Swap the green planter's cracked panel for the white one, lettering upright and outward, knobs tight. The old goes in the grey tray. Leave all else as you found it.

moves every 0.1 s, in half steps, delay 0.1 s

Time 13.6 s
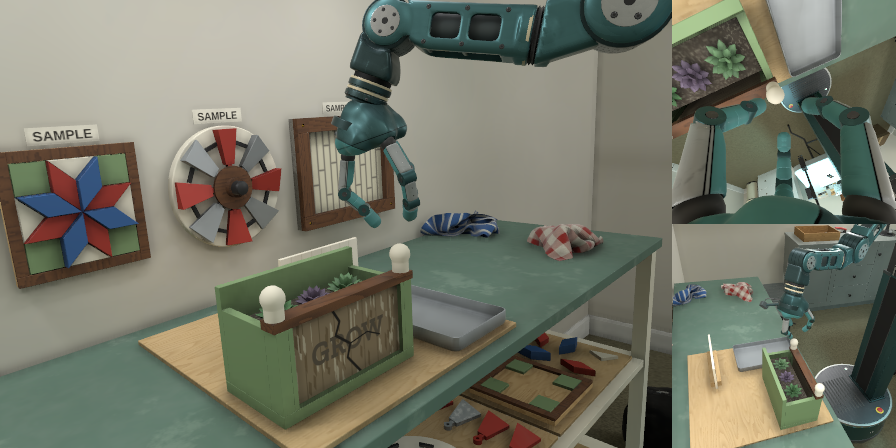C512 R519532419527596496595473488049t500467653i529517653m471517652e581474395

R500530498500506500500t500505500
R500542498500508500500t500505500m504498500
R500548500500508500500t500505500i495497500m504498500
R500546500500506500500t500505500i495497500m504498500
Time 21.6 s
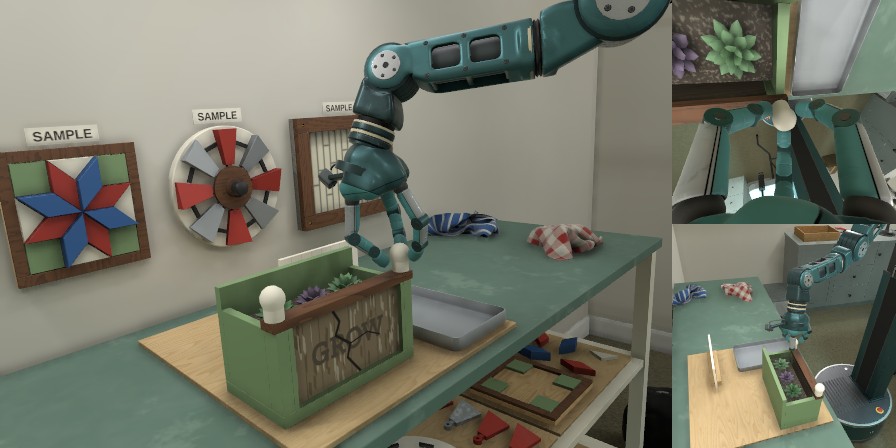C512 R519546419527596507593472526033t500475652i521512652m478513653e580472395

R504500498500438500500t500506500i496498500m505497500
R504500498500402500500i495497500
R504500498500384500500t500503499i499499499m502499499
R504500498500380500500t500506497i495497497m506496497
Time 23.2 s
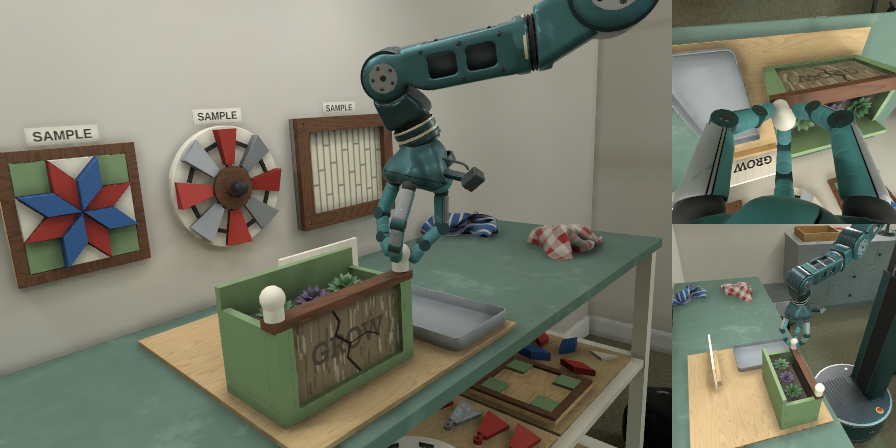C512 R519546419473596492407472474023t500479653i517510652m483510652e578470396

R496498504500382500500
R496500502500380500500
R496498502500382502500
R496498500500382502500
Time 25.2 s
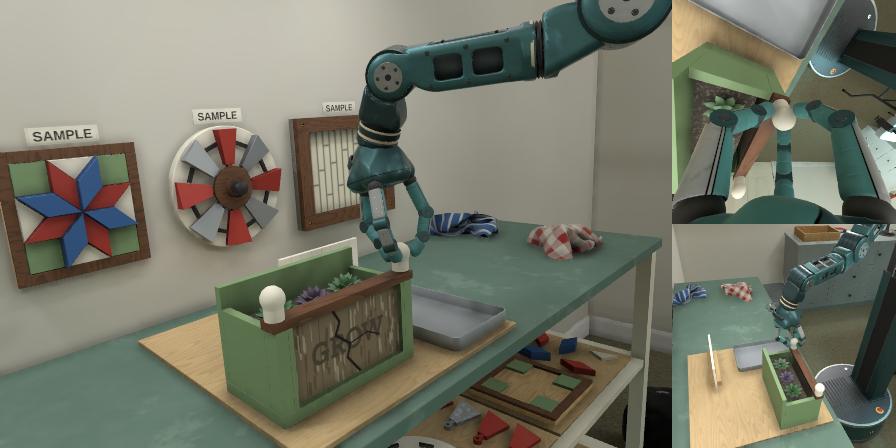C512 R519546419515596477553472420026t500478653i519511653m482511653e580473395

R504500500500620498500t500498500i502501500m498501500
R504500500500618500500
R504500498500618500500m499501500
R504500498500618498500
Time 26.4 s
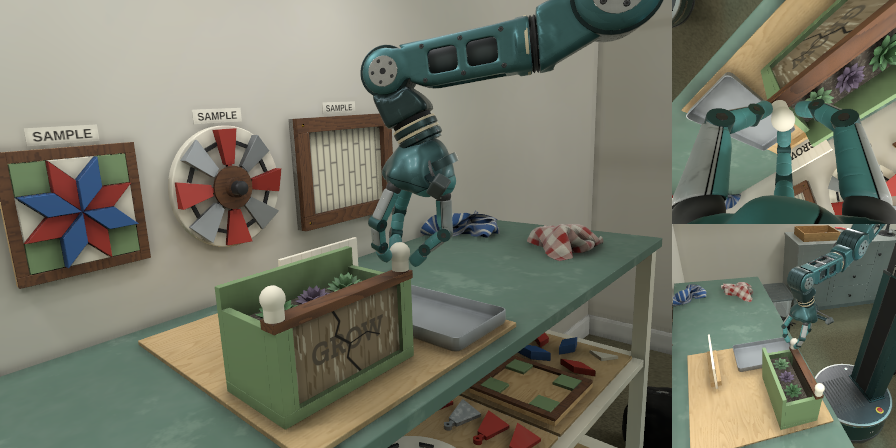C512 R519546418478596517424472558032t500475653i521512653m479512653e578470396

R498500500500620500500
R498500500500618500500
R498500502500618500500
R496500502500620502500
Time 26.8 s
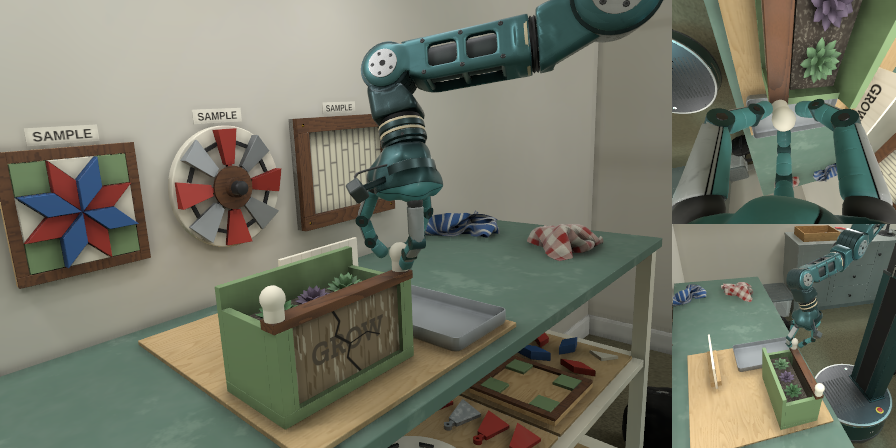C512 R519546418500596528498472596032t500475653i521512653m479512653e579471396

R496500502500620502500
R498500502498618500500
R498500504500618500500
R498500504500610502500
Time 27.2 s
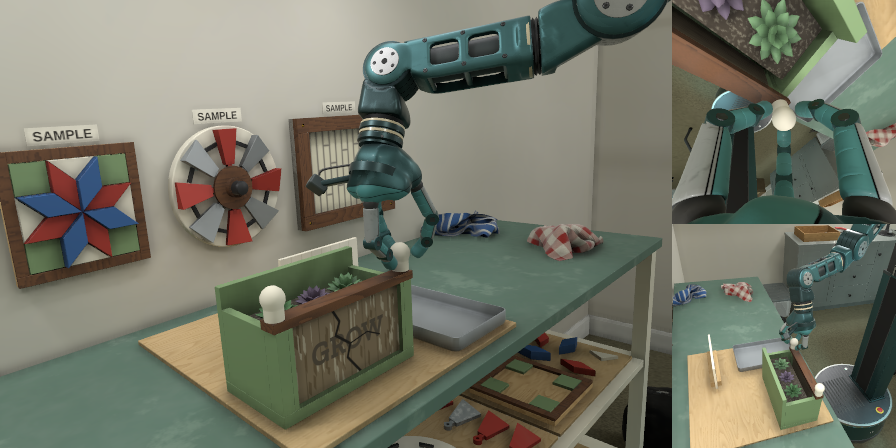C512 R519546418520596520567472569032t500475653i521512653m479512653e579472396

R498500500500568502500
R500500500500524500500
hold
hold
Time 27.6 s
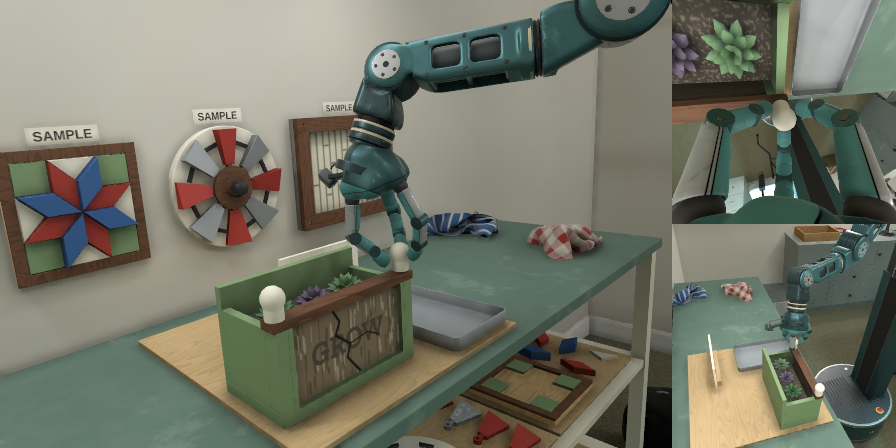C512 R519546419527596507593473525032t500475653i521512653m479512653e580472395

R502500498500490500500t500504500i497499500m503498500
R502500498500474500500t500507500i496497500m505497500
R502500498500436500500
R502498498500400500500t500501499i495497500m505497499
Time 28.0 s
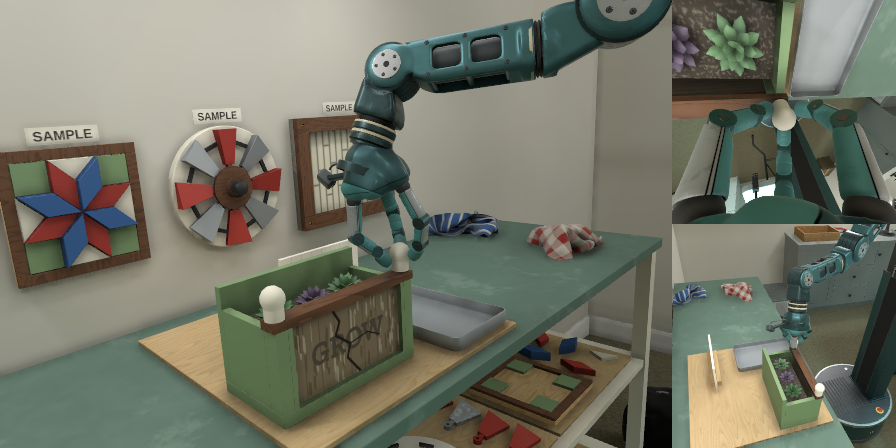C512 R519546418525596511588472539026t500479654i519511653m482511653e580473395

R504500498500384500500t500505497i497498498m505497497
R506500498500382500500t500509496i493496496m509495495
R506500498500382500500t500512495i489494494m512493493
R504498500500382500500m511493494
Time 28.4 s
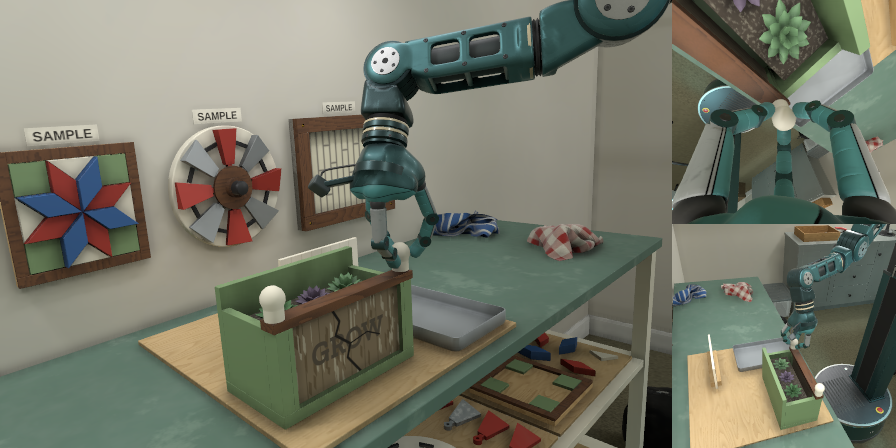C512 R519546418511596526538472588024t500479653i518510653m483510653e580472395

R504498502500382500500
R504498502500382498500
R504498504500382498500
R502498504500380498500
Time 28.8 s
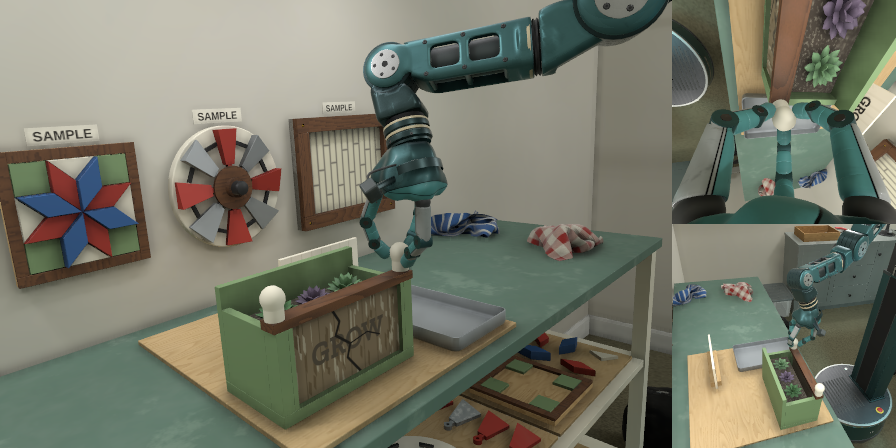C512 R519546418487596525455472585023t500480653i517510652m483510652e579472395

R502498504500380500500
R500498504500382500500
R498498504500382500500
R498498504500382500500
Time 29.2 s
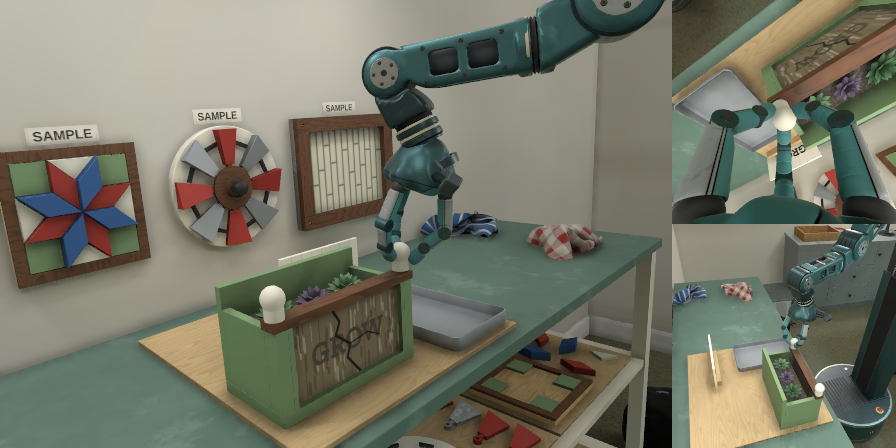C512 R520546419472596505406472517023t500480653i517510652m483510652e579471395

R498498504502382500500
R496498504502380500500
R496498502500380500500
R496498502500380500500
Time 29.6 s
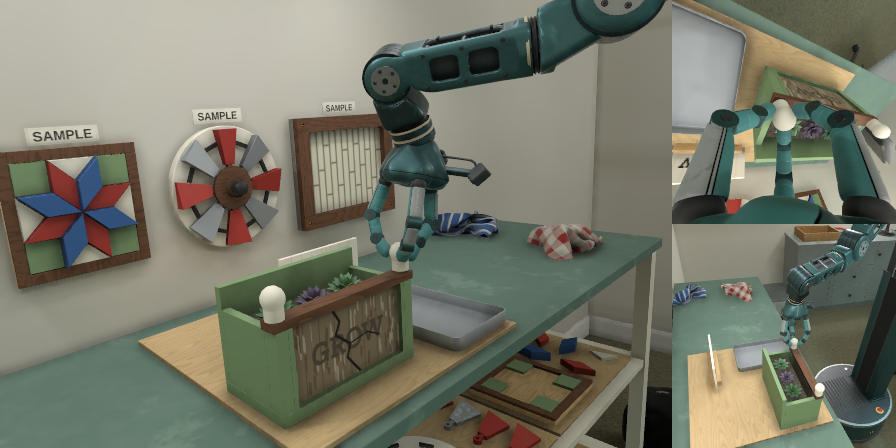C512 R519546419479596482427472437023t500480653i517510652m483510652e579471395

R496498500502382500500
R496498498502382502500
R496498498500382502500
R496498498500380500500
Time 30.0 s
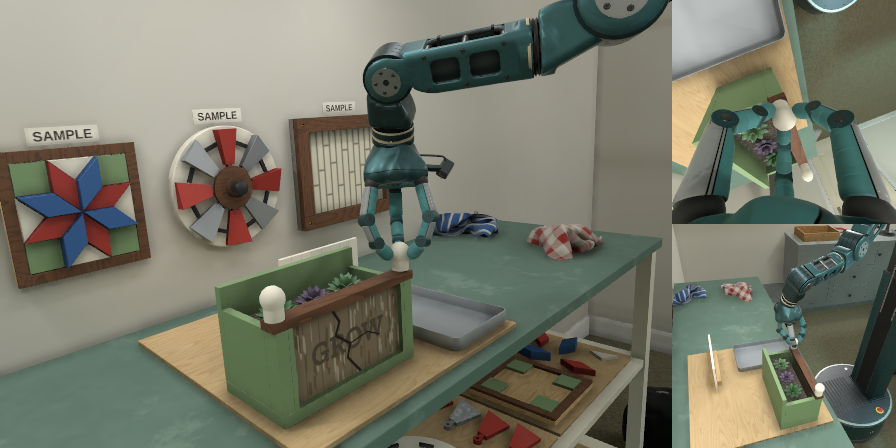C512 R519546419501596472504472404023t500480653i517510652m483510652e580472395

R496498496500380500500
R498498496500390502500
R498498498500432502500
R500498500500476500500
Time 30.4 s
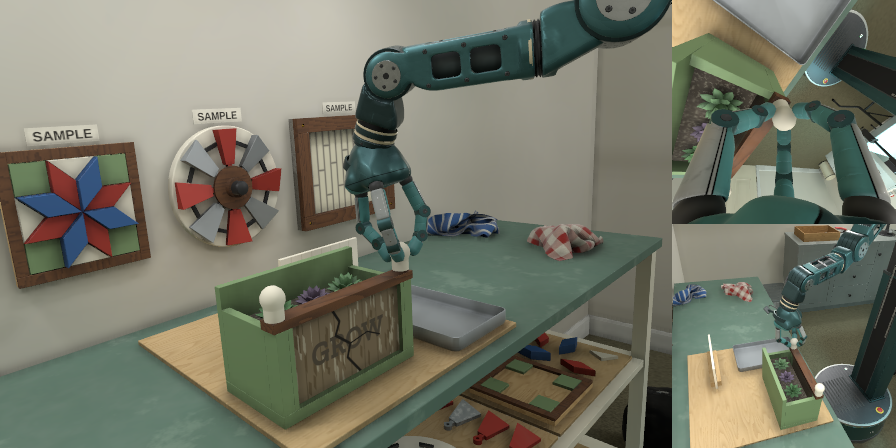C512 R519546419522596483576472442023t500480653i517510652m483510652e580473395

R500498500500496500500
hold
hold
R500498500500510500500t500508497i492495496m508495496
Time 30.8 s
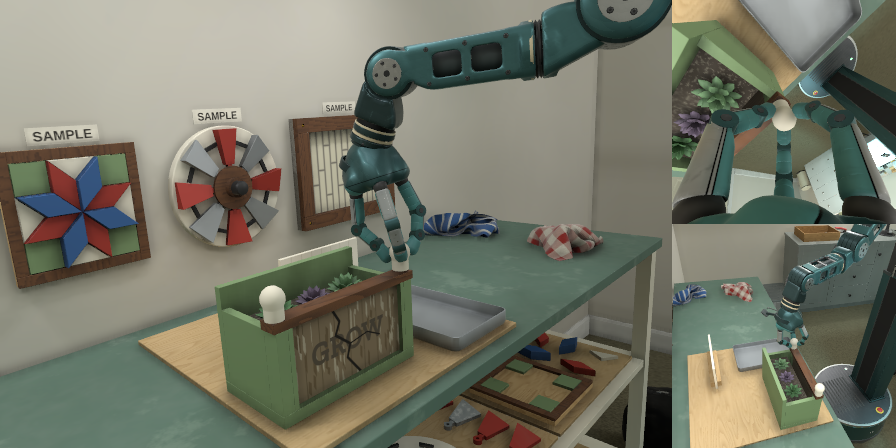C512 R519546419524596486582472450023t500480653i517510652m483510652e580473395

R502498500500526500500t500503499i497498499m503498499
R502498500500564500500t500499500i501500500m499500500
R504500502500600500500t500499500i501501500m499501500
R506500500500616500500t500498500i502501500m498501500
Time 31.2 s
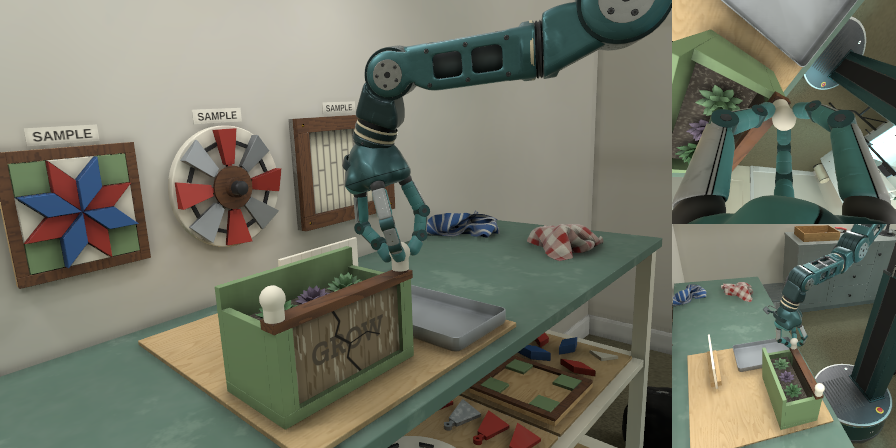C512 R519546419520596480568472432025t500479653i518510653m482510653e580473395

R506500500500618500500i502501500m498501500
R504500500500620500500t500498499m498501500
R504500500500620498500
R504500498500618498500
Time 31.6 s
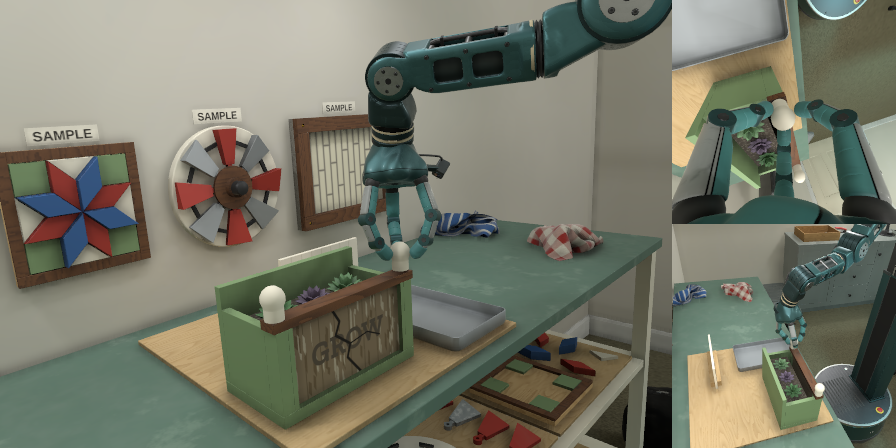C512 R519546419496596472491472404030t500476653i520512653m480511653e580473395

R502500498500618500500
R502500498500618500500
R502498498500620498500m499500500
R502498496500618500500
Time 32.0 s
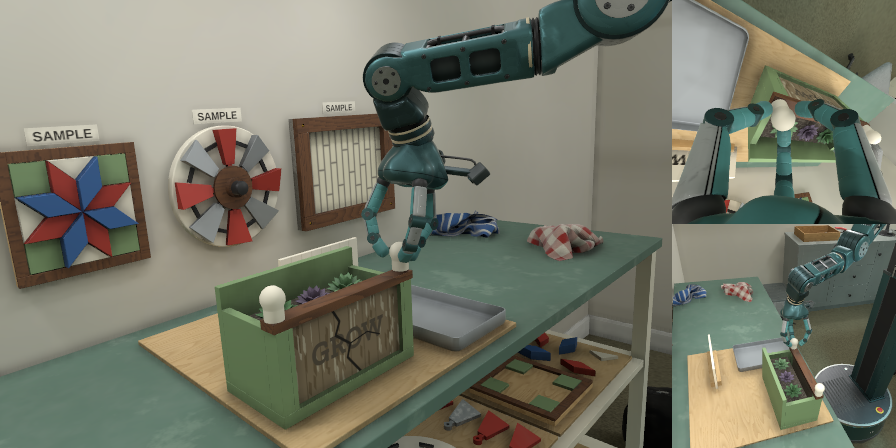C512 R519546419476596485420472448031t500475652i521512653m480512653e579472395

R500500496500618500500
R500502496498618500500
R498498498498618500500
R500500500500620500500
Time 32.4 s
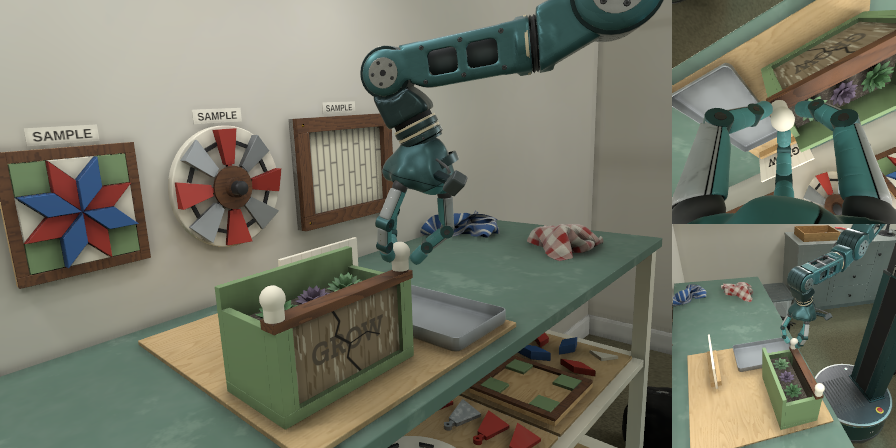C512 R519546418473596509409472530032t500475652i521512653m479512653e578471395

R498500500500620500500
R498500500500620500500
R498500500500618500500
R498500500498618500500
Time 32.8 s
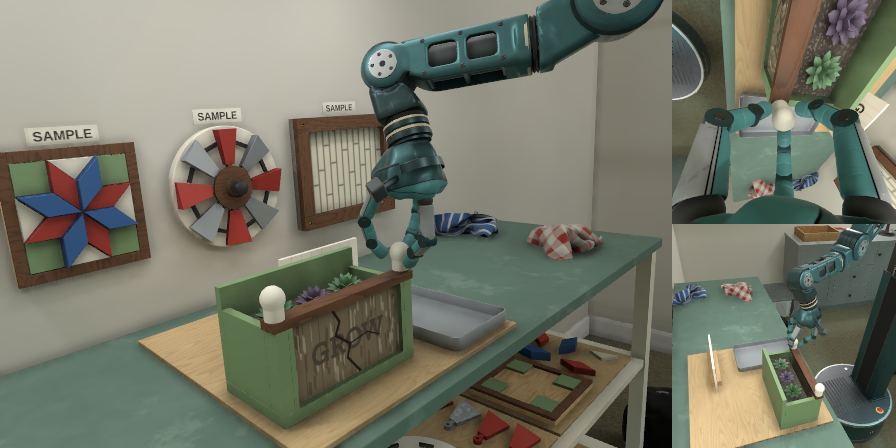C512 R519546418494596528477472593032t500475652i521512653m479512653e579471395

R496500502498618502500
R496500504500620502500
R498500502500620500500
R498498502500618500500
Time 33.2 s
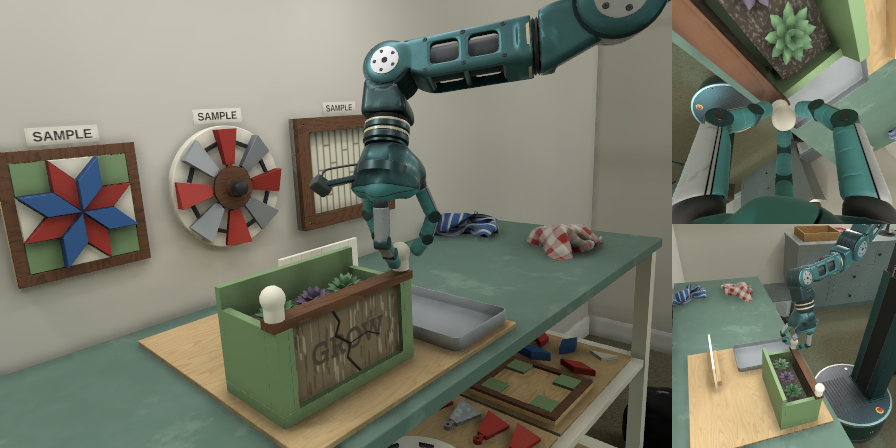C512 R519546418514596524550472582032t500475652i521512653m479512653e580472396

R498500502500610500500
R498502502500568500500
R500500500500524502500
hold
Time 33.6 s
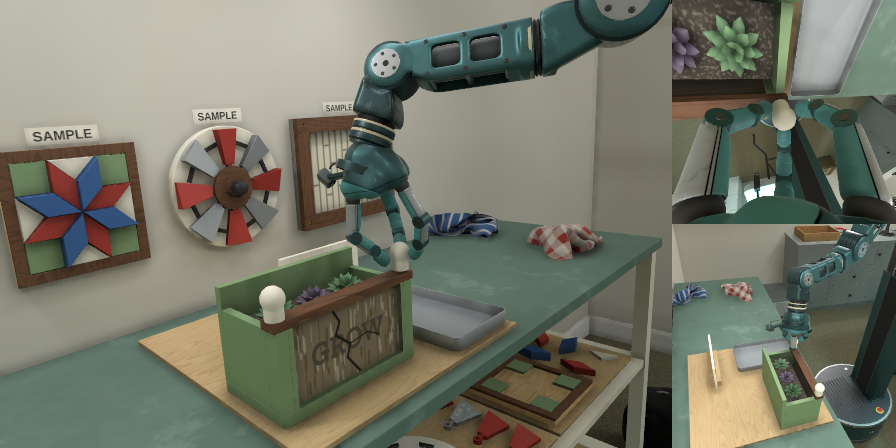C512 R519546419527596507592472527032t500475652i521512653m479512653e580472395

hold
R500500500500490498500t500503500i497498500m503498500
R500500498500474498500t500505500i495497500m505497500
R502500498500436500500
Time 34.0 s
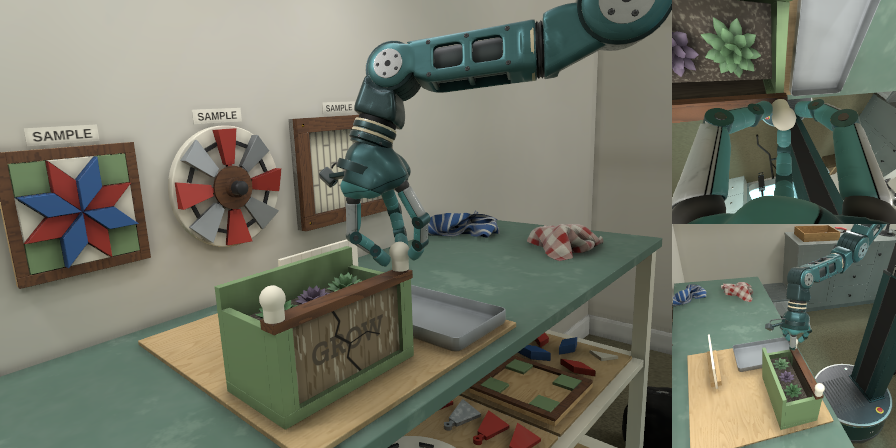C512 R519546418526596508592473528031t500476652i520512653m479512653e580473395

R504500496500400500500t500505500i498499500m505497500
R504500496500384500500t500503499i496498498m503498498
R504500498500380500500t500506497i492495496m507496496
R504500500500380500500t500509495i487493493m511494493
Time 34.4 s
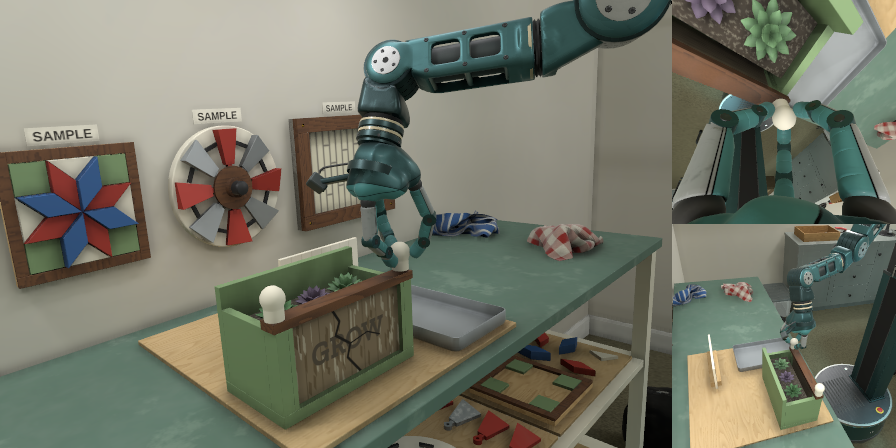C512 R519546418516596523557472578025t500479653i518511653m483510653e580473395

R504500500500382500500
R504498500500382500500m510494495
R504498500500382500500
R502498502500380498500
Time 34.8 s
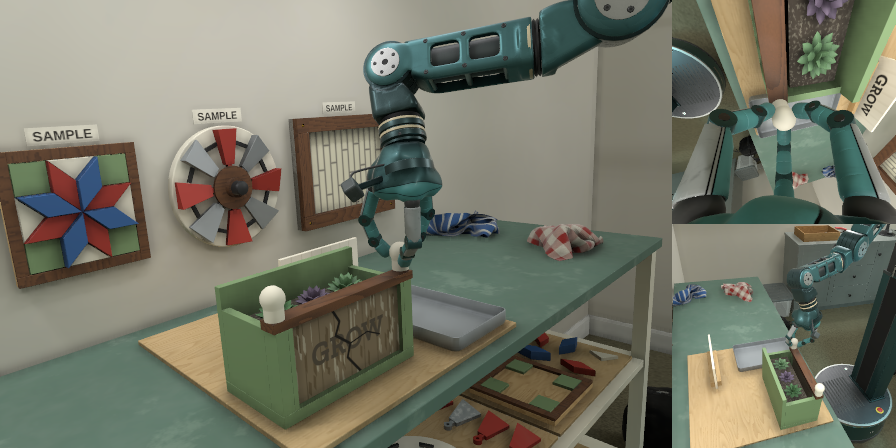C512 R519546418492596527475472592023t500479652i517510652m483510652e580472395

R502498502500380498500
R502498502500382498500
R502498502500382500500
R500498502500380500500
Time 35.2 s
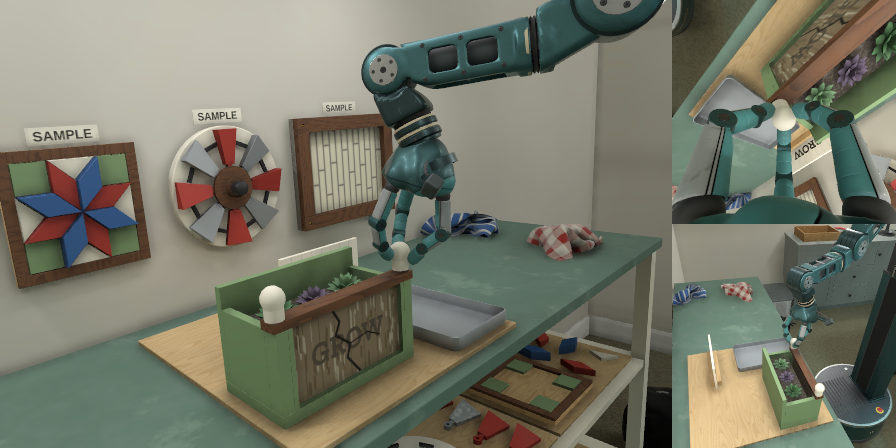C512 R519546419474596511412472538023t500479652i517510652m483510652e579471395

R500498502500380500500
R498498502500382500500
R498498502502382500500
R498498502502380500500
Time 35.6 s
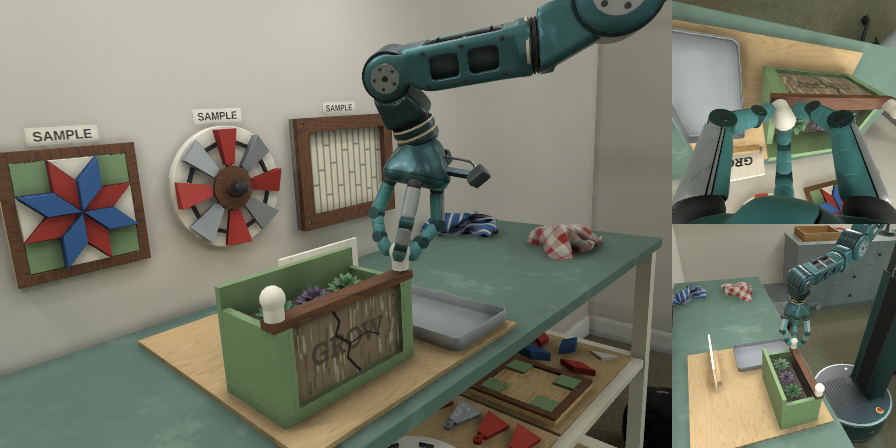C512 R519546419475596486415472455023t500479652i517510652m483510652e579471395

R498500500502382500500
R496500500500382500500
R496502500500382500500
R496500500500382500500
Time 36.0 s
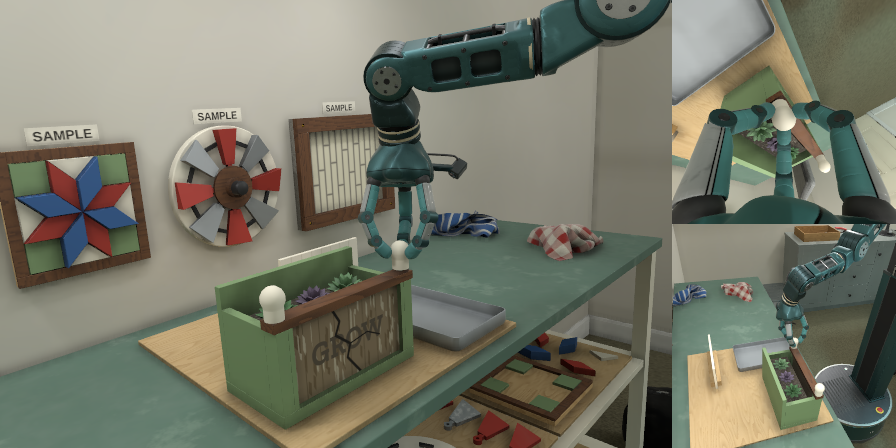C512 R519545419498596472493472404023t500479652i517510652m483510652e580472395

R498500498502382500500
R498500498500380502500
R498500498500388502500
R498496500500432500500i489493495
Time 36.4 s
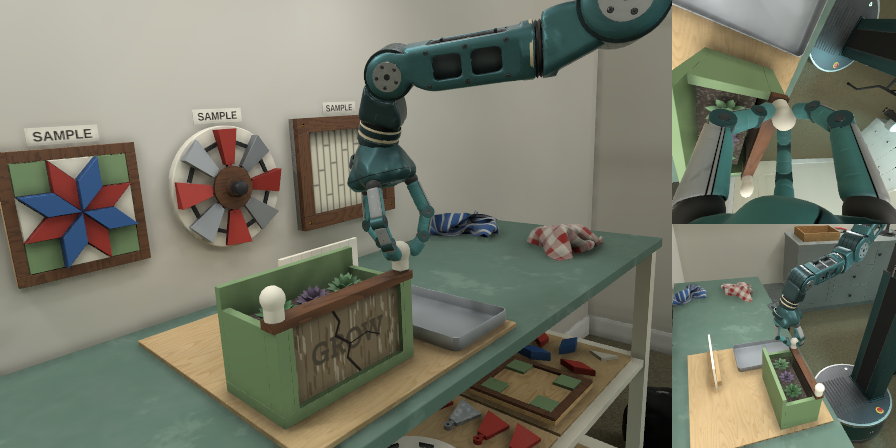C512 R519546418518596479563472428023t500479652i517510652m483510652e580473395

R500494500500476500500
R500494500
Ri489492494
Rt500507497i491493495m508495496
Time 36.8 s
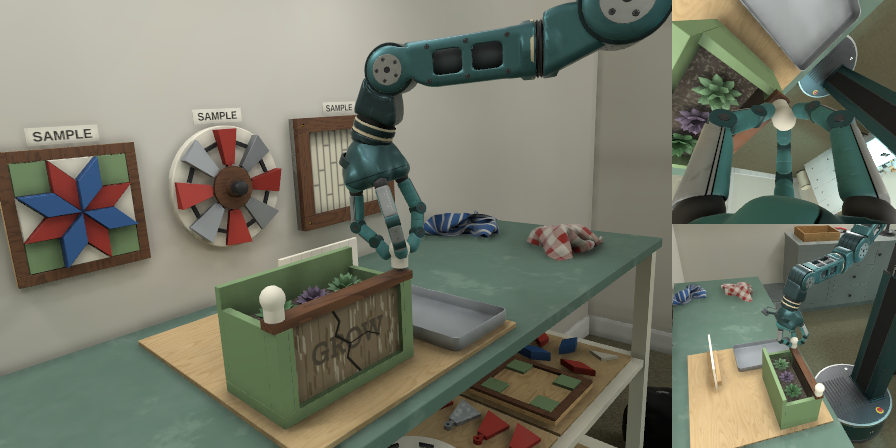C512 R519545418524596486582472451023t500479652i517510652m483510652e581473395

Rt500506498i493494496m506496497
R500496500i493494496m506495497
R502476500i493494496m506495497
R502456500i493494496m506495497
R500444500i493494496m506495497
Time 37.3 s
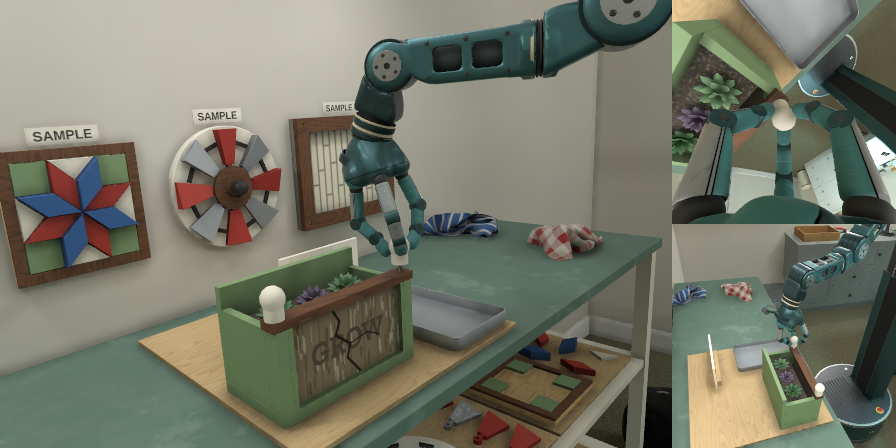C512 R519542419524596485582472450024t500479652i517510652m483510652e581474394

R500446500i493494496m506495497
R500466500i493494496m506495497
Ri493494496m506495497
Ri493494496m506495497
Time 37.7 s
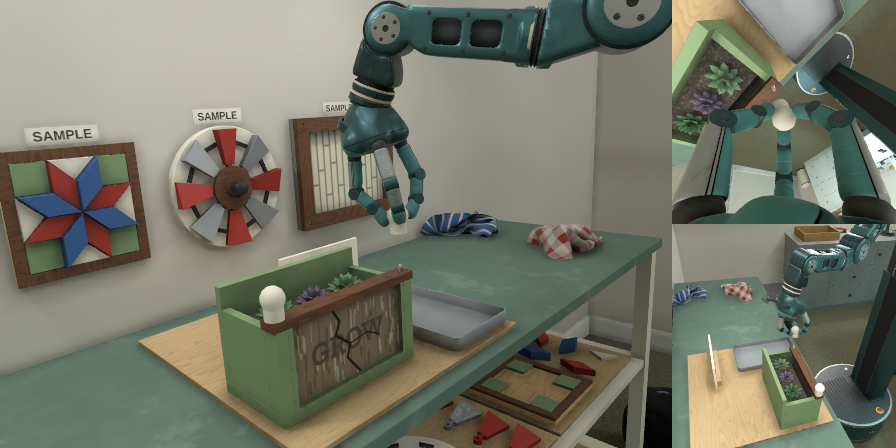C512 R519532419523596486582473450024t500479652i517510652m483510652e581475394

R500500500i493494497m506495497
Ri493494497m506495497 B501500500
Ri493494497m506495497 B508500500
Ri493493496m506495497 B521500500
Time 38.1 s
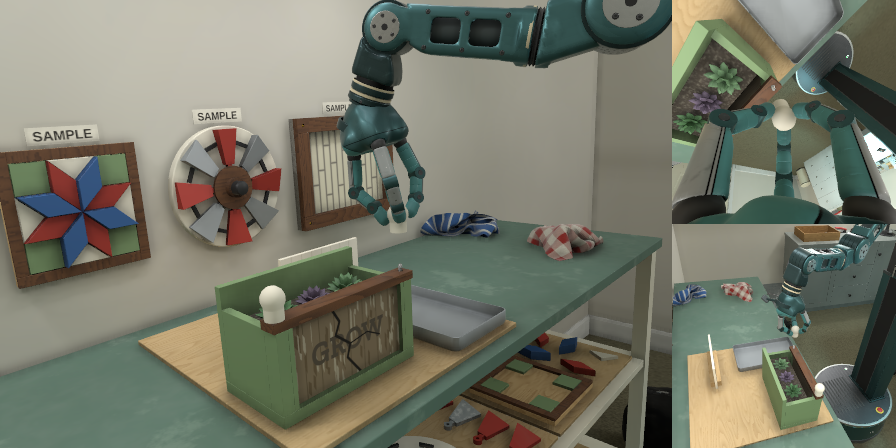C512 R519532419524596485582472450024t500479652i518510652m483510652e581475394

Ri493493496m506495497 B536500500
Ri493493496m506495497 B548500500
Ri493493496m506495497 B556500500
Rt500507497i493493496m506495497 B558500500
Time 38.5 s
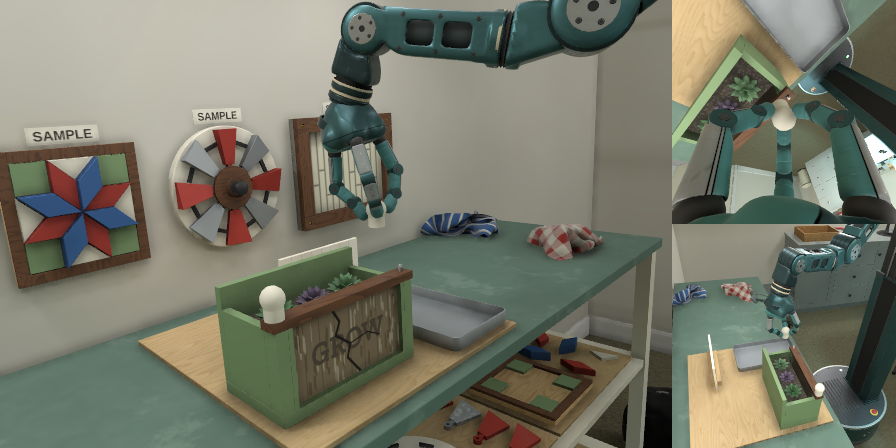C512 R509531427523596486582473450024t500479652i517510652m483510652e571475404

Ri493493496m506495497 B555500500
Ri493493496m506495497 B547500500
Ri493493496m506495497 B536500500
Ri493493496m506495497 B522500500
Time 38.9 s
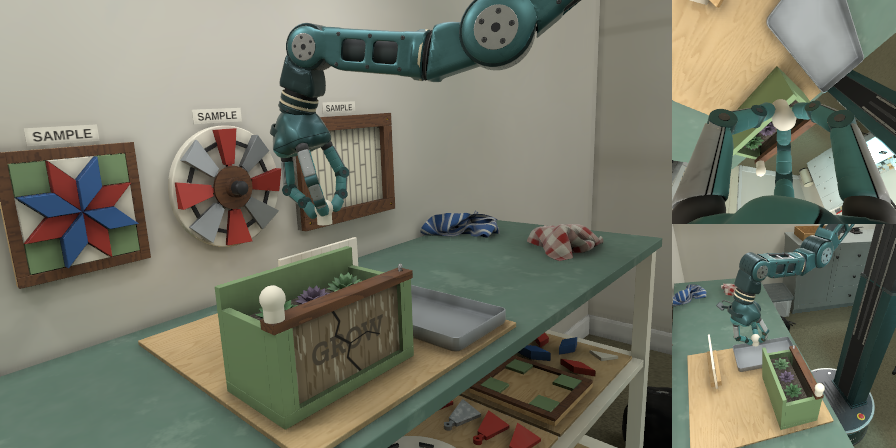C512 R491533445524596485582472451024t500479652i517510652m483510652e554474420

Ri493493496m506495497
Ri493493496m506495497
Ri493493496m506495497
Ri493493496m506495497
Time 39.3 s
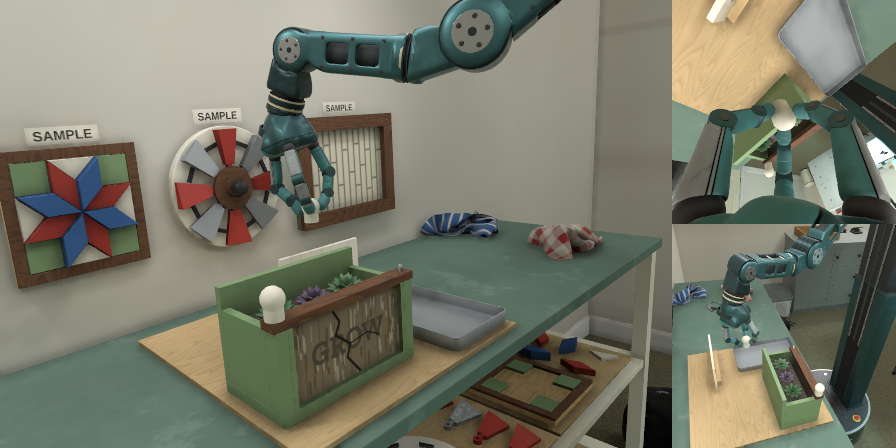C512 R487532449524596485582472450024t500479652i517510652m483510652e550474424

Ri493493496m505495497
Ri493493496m505495497
Ri493493497m506495498
Ri493493497m506495498
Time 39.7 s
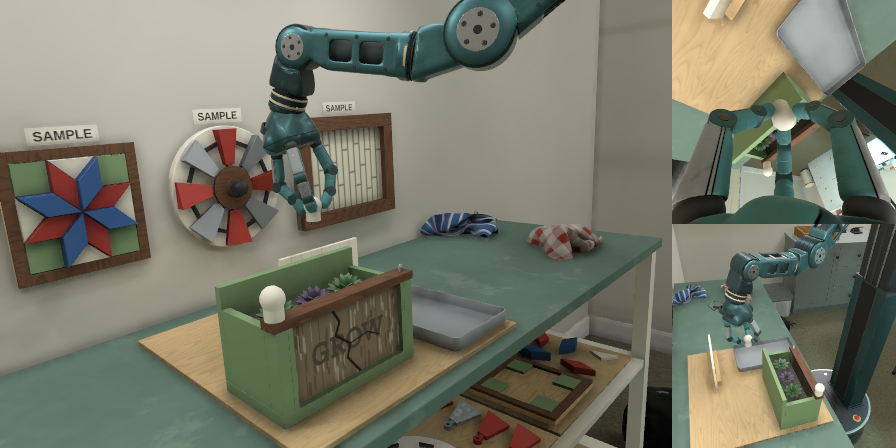C512 R487532448524596485582472450024t500479652i517510652m483510652e550475424

Ri493493496m506495497
Ri493493496m506495497
R506504504500512500500i493493496m506495497
R524516518500544500500i493493496m506495497
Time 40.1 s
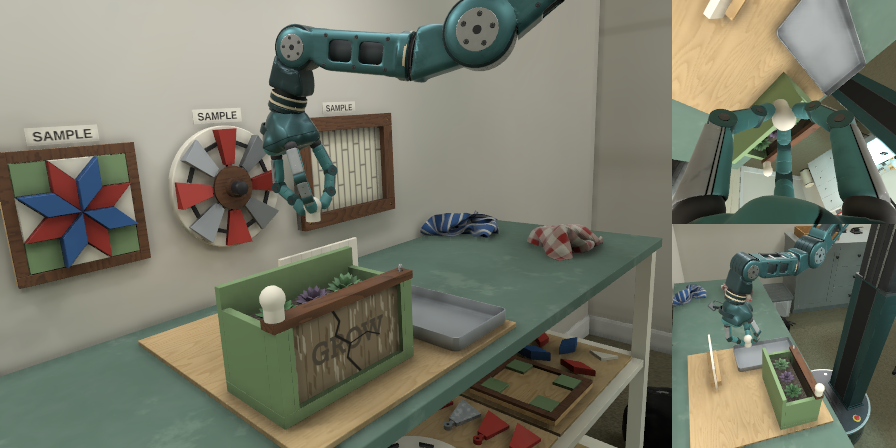C512 R488532448524596486582472450024t500479652i517510653m483510652e550475424

R550528533500574500500i493493496m506495497
R573540545500588500500t500507497i493493496m506495497
R589548553500590500500t500508496i492492495m507494496
R595554557500588500500t500509496i491491495m508493496
